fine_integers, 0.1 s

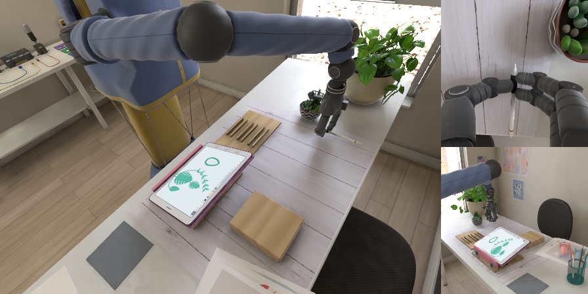R 804 209 35, 0 0 -100, -6 100 0, 3, tips 0 -14 159, 15 11 160, -15 12 160. Base. Camera 1013 -506 698, -53 45 -72, 73 67 -12
80377,20851,3534,884,-31373,54,256,0,-1367,15866,1517,1115,16013,-1517,1162,15986,0,0,0

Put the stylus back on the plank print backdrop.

80842,21421,2312,743,-31397,96,0,0,229,14759,1517,-183,15369,-1517,-105,15256,1,-3,-2
